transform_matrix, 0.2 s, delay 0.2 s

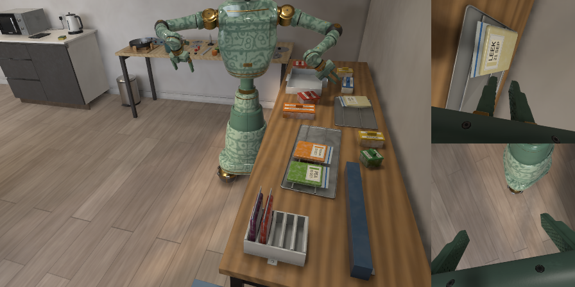R 294 -397 1094, -31 14 -94, 42 91 0, 110. L 374 510 1020, 9 76 -65, 7 64 76, 20. Base. Camera 2046 -68 1702, -83 -8 -55, -6 100 -6
right matrix: -0.850 0.423 -0.314 0.294 0.397 0.906 0.145 -0.397 0.346 -0.001 -0.938 1.094; gripper: 0.110
left matrix: -0.993 0.073 0.093 0.374 0.118 0.641 0.758 0.510 -0.004 0.764 -0.646 1.020; gripper: 0.020
base: 0.000 0.000 0.000

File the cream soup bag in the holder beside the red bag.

right matrix: -0.850 0.423 -0.313 0.294 0.397 0.906 0.145 -0.398 0.345 -0.001 -0.938 1.094
left matrix: -0.993 0.073 0.092 0.375 0.117 0.642 0.758 0.514 -0.004 0.763 -0.646 0.999
